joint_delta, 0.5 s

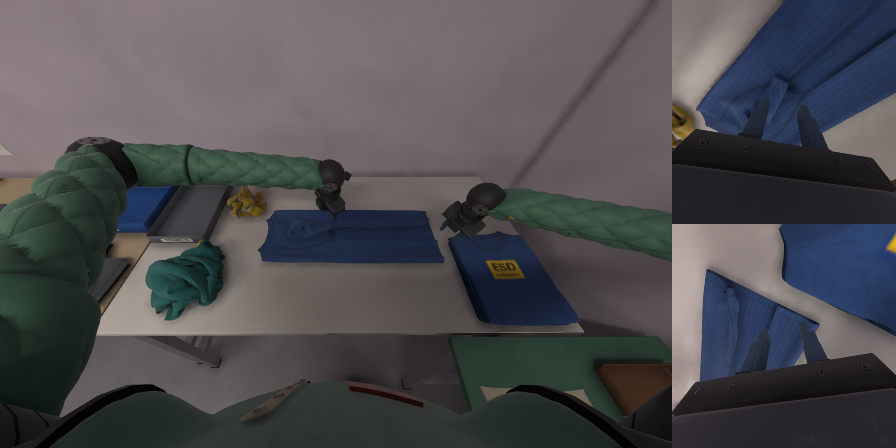R joints 70 74 -91 123 -118 67 -71, 629 -396 112, 23 2 -97, -79 -59 -20, 41. L joints 82 32 -100 113 64 -79 31, 702 21 136, 23 2 -97, -79 -58 -20, 40. Torso joints 768. Base. Head 0 49. Camera 141 -3 724, 65 0 -76, 0 -100 0

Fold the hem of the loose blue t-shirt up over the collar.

R508483485485555531329500 L478389537352577478600500
